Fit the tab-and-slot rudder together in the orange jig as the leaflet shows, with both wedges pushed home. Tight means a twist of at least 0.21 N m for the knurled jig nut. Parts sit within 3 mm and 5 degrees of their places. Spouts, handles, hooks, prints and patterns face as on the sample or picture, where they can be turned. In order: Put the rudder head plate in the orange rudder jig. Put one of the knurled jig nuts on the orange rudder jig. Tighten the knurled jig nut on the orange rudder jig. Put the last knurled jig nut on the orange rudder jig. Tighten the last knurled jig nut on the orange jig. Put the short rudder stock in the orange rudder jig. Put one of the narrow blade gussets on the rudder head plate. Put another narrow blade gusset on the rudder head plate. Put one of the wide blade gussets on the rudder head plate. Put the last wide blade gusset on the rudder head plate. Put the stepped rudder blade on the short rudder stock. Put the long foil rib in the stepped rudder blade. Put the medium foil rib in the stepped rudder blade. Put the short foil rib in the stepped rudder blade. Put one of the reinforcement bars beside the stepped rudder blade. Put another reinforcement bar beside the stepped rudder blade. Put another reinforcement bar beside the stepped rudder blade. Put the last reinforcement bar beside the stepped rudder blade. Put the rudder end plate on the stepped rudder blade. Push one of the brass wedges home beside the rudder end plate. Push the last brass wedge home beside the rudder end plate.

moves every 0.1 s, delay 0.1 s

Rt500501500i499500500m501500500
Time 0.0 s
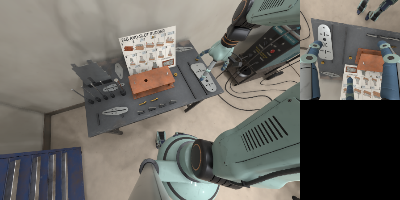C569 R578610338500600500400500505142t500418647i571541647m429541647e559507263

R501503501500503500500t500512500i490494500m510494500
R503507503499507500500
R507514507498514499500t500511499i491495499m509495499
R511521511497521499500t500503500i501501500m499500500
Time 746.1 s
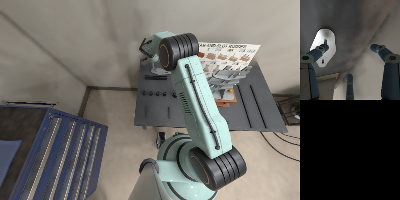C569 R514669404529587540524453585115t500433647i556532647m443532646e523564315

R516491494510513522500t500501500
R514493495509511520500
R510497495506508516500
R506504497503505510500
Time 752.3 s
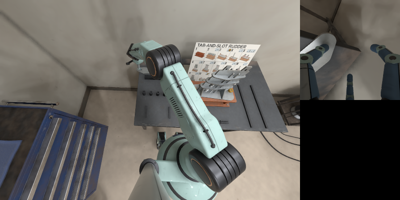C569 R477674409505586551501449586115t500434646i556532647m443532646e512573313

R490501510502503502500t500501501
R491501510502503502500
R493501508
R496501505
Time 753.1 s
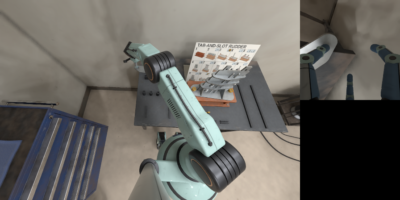C569 R473674413504585552505447585113t500436647i556532647m443532646e510580314

hold
R496501504t500499500
R492501506501500501500
R490500507502500501500t500499500
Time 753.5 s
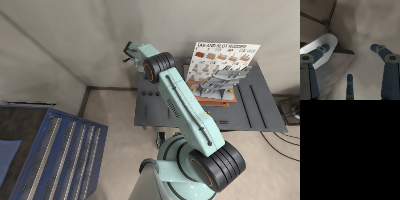C569 R472674414504585553506447585114t500436647i556532647m443532646e509582314

R491501506
R494501504
R497501502
hold
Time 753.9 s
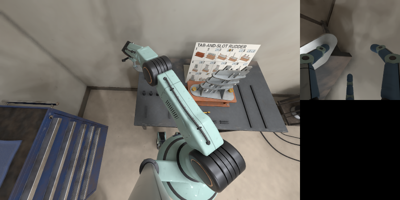C569 R469674416504584554506446584114t500435647i556532647m443532646e508586314

hold
R500492501
R500483500t500506500i496497500m506497500
R500476500t500512500i490494500m511494500
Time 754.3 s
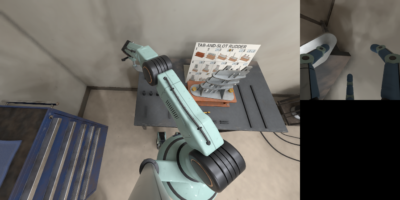C569 R469671416504584554506446584114t500435647i556532647m443532646e508585314

R500474500m511494500
R500478500t500508500i490495500m511494500
R500484500t500504500i490494500m511494500
R500492500t500503500i490494500m511494500
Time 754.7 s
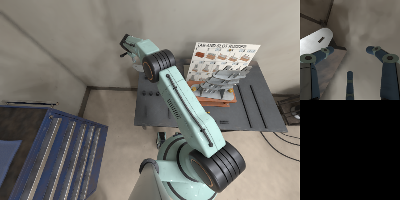C569 R469662416504584554506446584088t500447647i545526647m456525646e509578313

Rt500505500i490494500m510494500
Rt500507500i489494500m510494500
Rt500511500i489494500m510494500
Rt500512500i489494500m510494500
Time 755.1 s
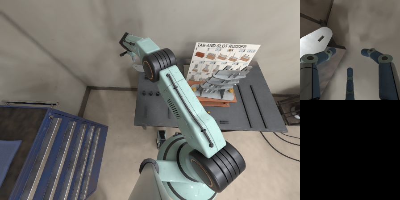C569 R469660416504584554506446584066t500453647i533519647m468519647e509577312

Rt500512500i489494500m510494500
Rt500513500i489494500m510494500
Rt500513500i490494500m510494500
Rt500513500i495497500m505497500 B499501500
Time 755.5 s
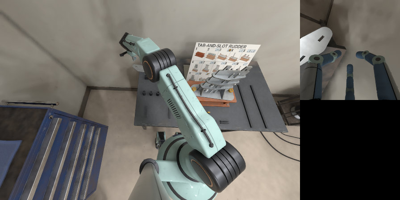C569 R469661416504584554506446584037t500469647i521512647m479512647e509577312

Rt500510499i498499499 B496505500
Rt500504498i493496497m506497497 B492511500
Rt500504500i498499500m502499500 B487517500
Rt500502500i497498499m503498499 B482522500
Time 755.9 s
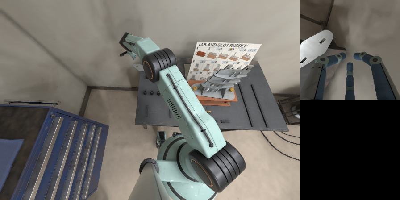C569 R469661416503584554506446584021t500480646i515509646m485509646e510577313

Rt500505499i495497498m505497498 B478526500
Rt500502500i501500500m499501500 B476530500
Rt500502499i498499499m502499499 B474533500
Rt500499501i503502502m497502502 B472535500
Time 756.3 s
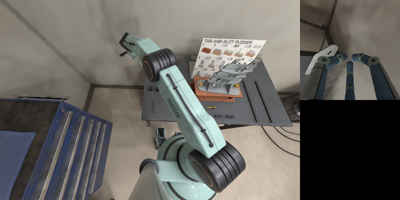C569 R469660416504584554506446584014t500483646i512507645m487507645e511577314

B472535500
B472535500
B472534500
B474532500
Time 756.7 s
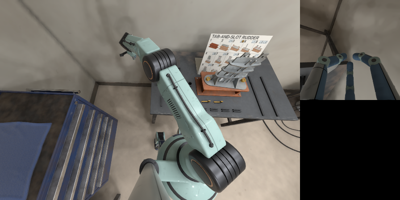C569 R469661416504584554506446584018t500482646i514508647m485508646e511577314

B478529500
B481524500
B485519500
B489514500
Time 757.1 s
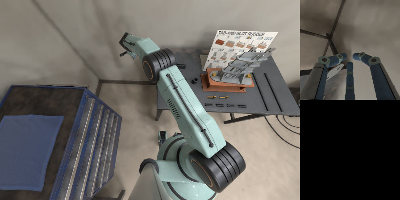C569 R469661416504584554506446584018t500482647i514508647m485508647e511577313

B493508500
B497503500
B500504500
B502508500
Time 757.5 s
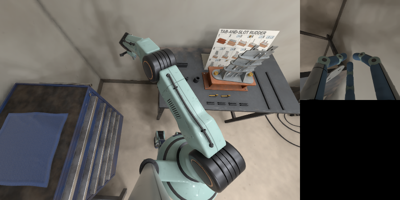C569 R469660416504584554506446584018t500482647i514508647m485508647e509577313

B502514500
B502519500
B502524500
B502528501
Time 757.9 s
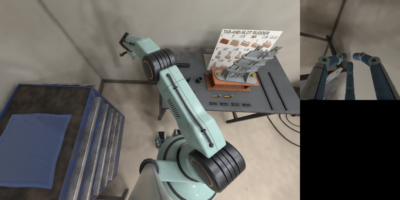C569 R469661416504584554506446584018t500482647i514508647m485508647e510577312

B503531501
B503533500
B503535500
B504536500
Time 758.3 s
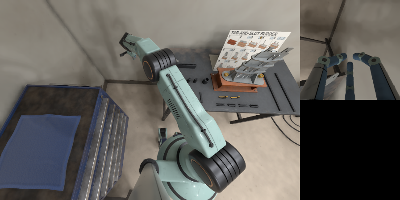C569 R469661416504584554506446584018t500482647i514508647m485508647e511577312

B504537501
B504536501
B503535500
B503532500
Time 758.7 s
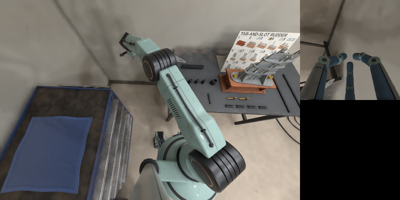C569 R469661416504584554506446584018t500482647i514508647m485508647e511577312

B503530500
B503526500
B502522500
B502517501
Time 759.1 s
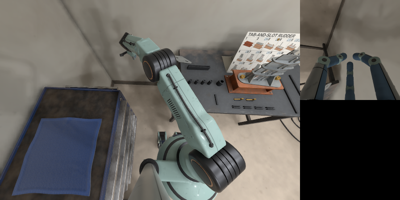C569 R469661416504584554506446584018t500482647i514508647m485508647e511577312

B501513500
B501507500
hold
hold
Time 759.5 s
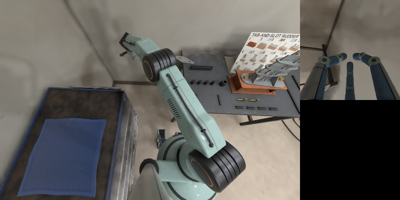C569 R469661416504584554506446584018t500482647i514509647m485508647e510577312

R506500500499499502500
R512500499498499504500
R523500498498498508500
R532499497498498511500
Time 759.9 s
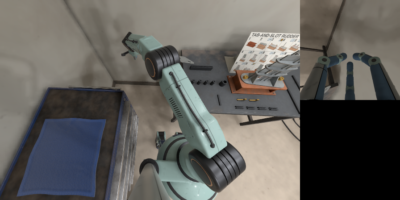C569 R472661415499585553507448585018t500482647i514509647m485508647e512574313

R540499497500500513500
R543500496503502514500
R544501495505504513500
R541501496507505510500
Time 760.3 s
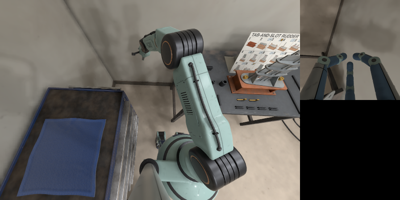C569 R489661414483582555518448584018t500482647i514509647m485509647e525560314

R530500497506505506500
R517500498503503503500
R510501499503502502500
R511500499503502501500
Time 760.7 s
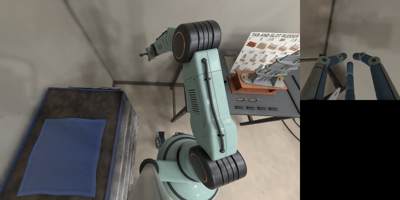C569 R500660413480576562528444578018t500482647i514509647m485509647e533554313

R513500499503503501500
R511500499503503500500
R511501499503503500500
R516502498505505500500
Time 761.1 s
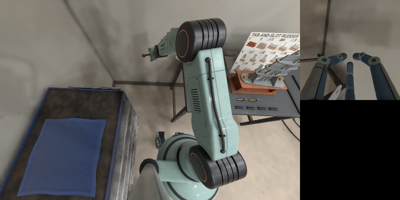C569 R505660413481573566531441575018t500482647i514509647m485509647e535552313

R528505497509508500500
R537509496512511497500
R538513496512513494500
R538518496512514490500
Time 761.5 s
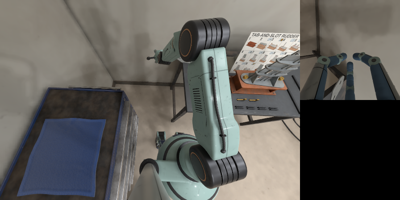C569 R518663412492563577539431561018t500482647i514509647m485509647e537552313

R537521496512514487500
R536522496512515485500
R536522496511517482500
R535522497511518480500
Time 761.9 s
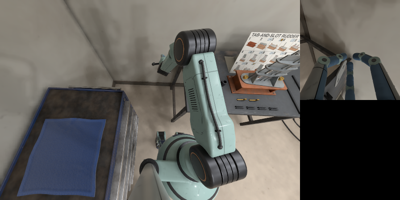C569 R535671410520548586535415539018t500482647i514509647m485509647e535562317

R534523497511519479500
R533523498511521479500
R531521498512522480500
R528519499512521483500
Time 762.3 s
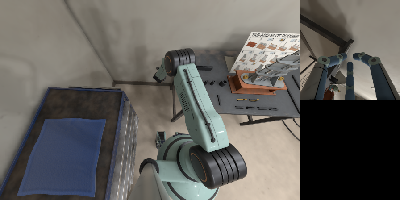C569 R552679409556523580514403517018t500482647i514509647m485509647e531583322

R524516501512519488500
R520511504510514492500
R516506508505507496500
R512502508502502499500
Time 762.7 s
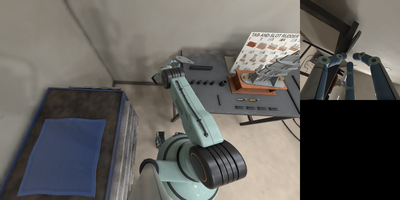C569 R563685409576501565500400501018t500482647i514509647m485509647e530610322

R506500505
hold
hold
R499500500
hold
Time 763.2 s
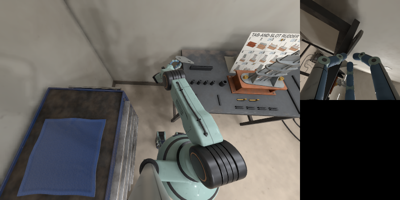C569 R565685411576500565500400500018t500482647i514509647m485509647e532614321

hold
R499500500
hold
R499500500
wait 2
R504502506502500497500
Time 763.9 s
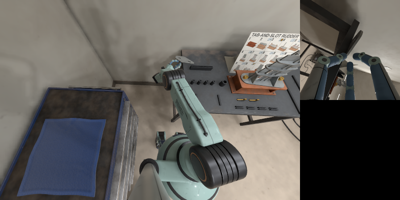C569 R565685411576500565500400500018t500482647i514509647m485509647e532614321

R509504511504500495500
R512504513504500495500
R514501513503500496500
R513500511
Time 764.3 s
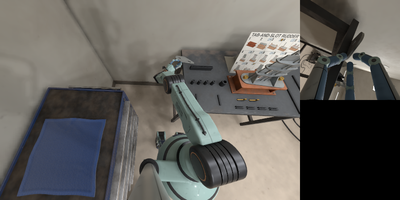C569 R568686415576493564495400496018t500482647i514509647m485509647e534624319

R511499509i501500500
R506500505
R502500502
hold
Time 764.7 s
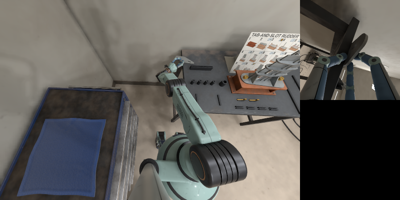C569 R572685419576491564493400494019t500482647i515509647m485509647e537630318

hold
Rt500505500i495497500m504497500
hold
Rt500505500m505497500
Rt500505500i495497499m505497499
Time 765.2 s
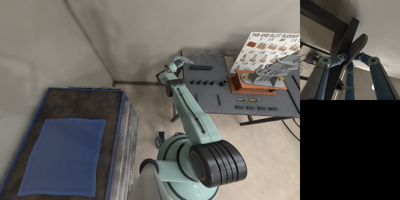C569 R572685419576491564493400494014t500486647i513508647m487508647e537630318

Rt500507496i490494494m510494494
Rt500516490i479487485m521487485
Rt500523485i472483477m527483477
Rt500523485i475483478
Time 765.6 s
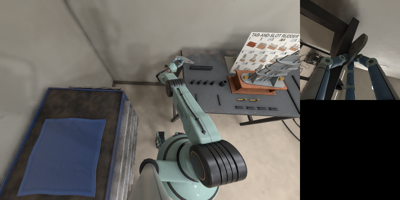C569 R572685419576491564493400494004t500489646i506506645m494506645e537630318

Ri475483478m524483478
Rt500523485m525483478
hold
R500499500
R500495500
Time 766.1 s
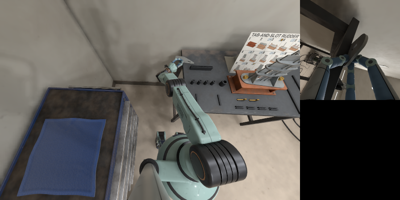C569 R572685419576491564493400495002t500490645i505506644m495506644e537629318

R500489499501500499500i475483478
R500483500502500498500
R500482500502500498500
R500484500
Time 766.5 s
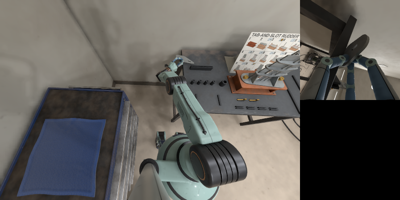C569 R572682419576490564492401494001t500489645i505506644m495505644e537624320

R500488499501500499500
R500494499
hold
R500499500
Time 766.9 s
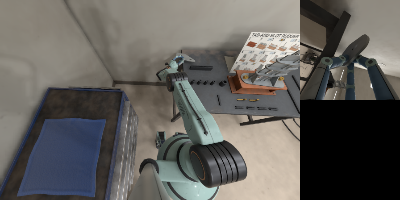C569 R572677419576488564491401492001t500489645i505506644m495506644e537619321

hold
R500499500501500499500
hold
hold
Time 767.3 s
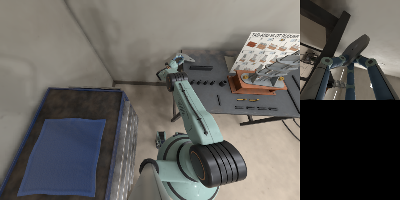C569 R572677419576488564491401492001t500489645i505506644m495506644e537619321

hold
hold
R504493497
R509484495500499499500
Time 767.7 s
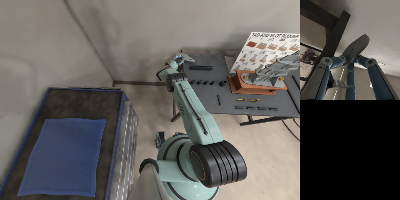C569 R572677419576488564491401492002t500489645i505506644m494505644e537620321

R516474492
R521466488500498500500
R524461487500498500500
R525459486500498499500
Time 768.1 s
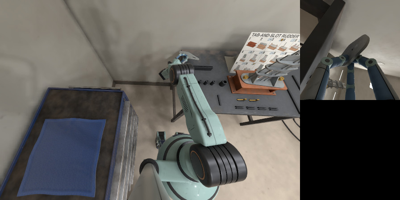C569 R578667415574488566491401492002t500489645i505506644m494505644e541603324

R526459486500498499500
R526458486500498499500
R526458486500498499500i476482477
R525459487501498499500
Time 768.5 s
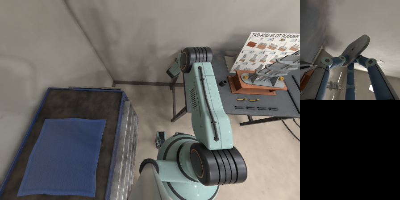C569 R589649410571488569491401492002t500489645i505506644m494505644e548580324

R525459487501497499500
R525460487500497499500
R525459486500498499500
R525459486500498499500
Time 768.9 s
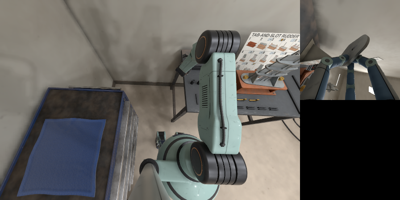C569 R600632404568488573490401492001t500489645i505506644m494505644e556562319

R525459487500498499500
R525459487501498499500
R525460486501497499500
R525458486500497499500
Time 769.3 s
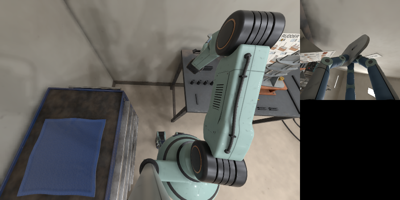C569 R611615398565487575490401492001t500489645i505506644m494505644e563545310

R525459486500498499500
R525459487500498499500
R524460487500498499500
R525459486501497499500
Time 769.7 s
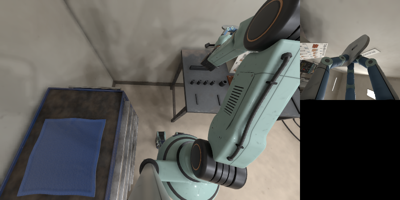C569 R622597393562487578490401492001t500489645i505506644m494505644e569532298

R526460485501497500500
R528464484500497500500
R533469482500497499500
R538478480500497499500
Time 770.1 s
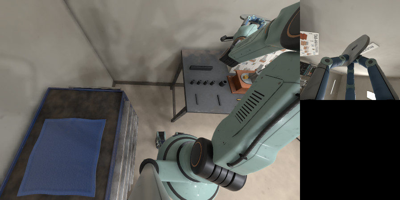C569 R633580386558487580490401491001t500489645i505506644m494505644e572521286

R541489478500497499500
R542499477500497499500
R542506477
R542510478500498499500
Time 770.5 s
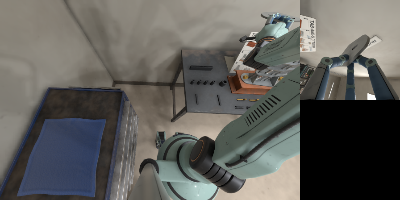C569 R650575377554487583490401492001t500489645i505506644m494505644e579519279

R542512478500497499500
R542512477
R542511477501498499500
R541511477501497499500
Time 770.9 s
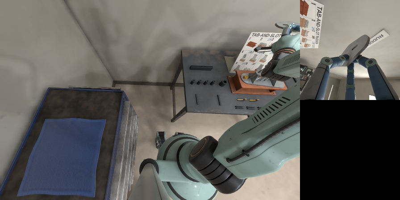C569 R669580368551487585489401492001t500489645i505506644m494505644e591523278

R542512477500497499500
R541512478500498499500
R541512478500498500500
R539511479500498500500
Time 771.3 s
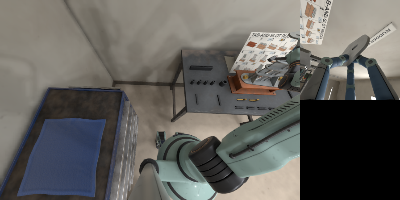C569 R687586358547487587489401491001t500489645i505506644m494505644e604530275

R534510481500498499500
R527509485
R515509492
R505509497i477481477
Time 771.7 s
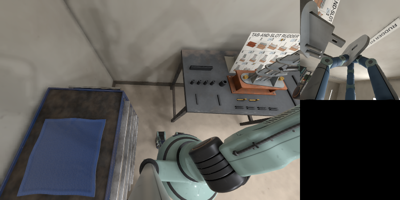C569 R702591350544487589489401491001t500489645i505506644m494505644e615538272

R500506499
R500501500501499500500
hold
hold
